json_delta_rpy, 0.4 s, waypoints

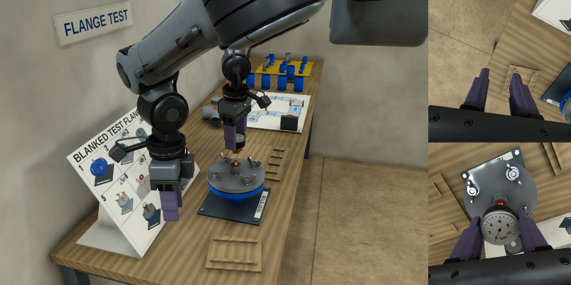R 300 68 204, 0 0 -100, 19 98 0, 52. L 336 400 214, 0 0 -100, 24 -97 0, 33. Base. Camera 74 893 636, 29 -84 -45, -95 -32 -3

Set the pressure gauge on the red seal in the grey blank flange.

{"right": {"position": {"x": -0.1, "y": 1.6, "z": -2.4}, "rotation": {"roll": 0.0, "pitch": 0.0, "yaw": 1.8}, "grip": 0.45}, "left": {"position": {"x": 0.2, "y": -0.5, "z": -0.1}, "rotation": {"roll": -0.1, "pitch": 0.0, "yaw": 0.0}}, "base": {"forward": 0.0, "left": -0.1, "turn_left": 0.0}}
